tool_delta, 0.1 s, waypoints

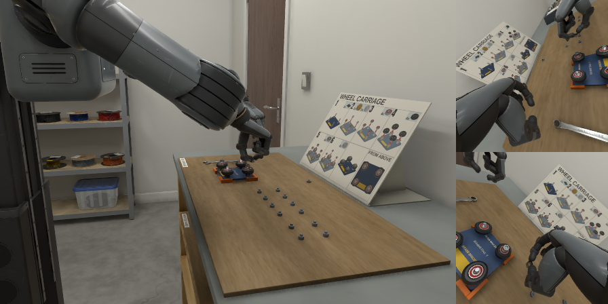R 77 259 964, 0 100 0, 90 0 45, 1, tips 17 33 108, 25 56 109, 6 45 64, -13 42 57. L 88 244 1252, 0 100 0, -82 0 57, 8, tips 17 -28 108, 25 -63 109, 6 -43 75, -13 -41 67. Base. Camera 1243, 0 23 97, 100 0 0

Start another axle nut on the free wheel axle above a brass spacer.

R545478500500500473499t501505498i500495497m500500500r500499501 L500500499500500501501t500500500i500499500m500500500r500500500 B500500500
